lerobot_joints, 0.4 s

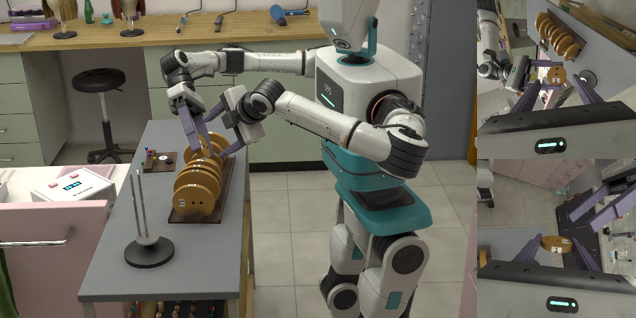R joints 94 17 -75 68 122 -73 -103, 519 88 301, -11 72 -68, 47 64 60, 75. L joints 116 65 -94 108 -54 57 -116, 488 138 355, 32 -72 -62, -22 57 -79, 83. Torso joints 403. Base. Camera 725 1531 994, -18 -88 -45, -97 23 -6
{"right_j1.pos": 94.0, "right_j2.pos": 16.5, "right_j3.pos": -75.0, "right_j4.pos": 67.6, "right_j5.pos": 121.7, "right_j6.pos": -73.5, "right_j7.pos": -103.1, "right_grip.pos": 59, "left_j1.pos": 115.6, "left_j2.pos": 64.7, "left_j3.pos": -93.7, "left_j4.pos": 107.7, "left_j5.pos": -53.7, "left_j6.pos": 56.6, "left_j7.pos": -116.4, "left_grip.pos": 65, "t1.pos": 402.6, "forward.pos": 0.0, "left.pos": 0.0, "turn_left.pos": 0.0}

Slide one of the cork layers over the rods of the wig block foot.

{"right_j1.pos": 93.7, "right_j2.pos": 16.1, "right_j3.pos": -74.5, "right_j4.pos": 66.7, "right_j5.pos": 122.1, "right_j6.pos": -73.8, "right_j7.pos": -104.5, "right_grip.pos": 49, "left_j1.pos": 115.4, "left_j2.pos": 64.3, "left_j3.pos": -93.9, "left_j4.pos": 107.8, "left_j5.pos": -54.0, "left_j6.pos": 55.9, "left_j7.pos": -116.1, "left_grip.pos": 65, "t1.pos": 402.5, "forward.pos": 0.0, "left.pos": 0.0, "turn_left.pos": 0.0}
